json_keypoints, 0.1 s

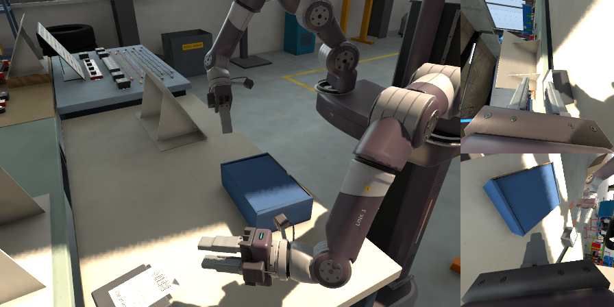R 468 -189 977, 21 69 -70, 22 66 72, 0. L 694 177 931, 75 -65 -11, -2 15 -99, 34. Base. Camera 834 581 1404, -37 -77 -52, -89 45 -3
{"right": {"points": [442.4, -271.1, 1060.5, 465.4, -195.3, 969.9, 469.8, -182.1, 984.2]}, "left": {"points": [604.0, 254.7, 944.3, 693.7, 180.9, 903.8, 694.9, 172.9, 957.4]}, "base": [0.0, 0.0, 0.000]}

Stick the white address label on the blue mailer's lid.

{"right": {"points": [442.2, -271.0, 1060.5, 465.2, -195.1, 969.8, 469.5, -181.9, 984.2]}, "left": {"points": [612.8, 259.3, 934.1, 709.6, 190.8, 901.4, 711.8, 189.5, 955.6]}}
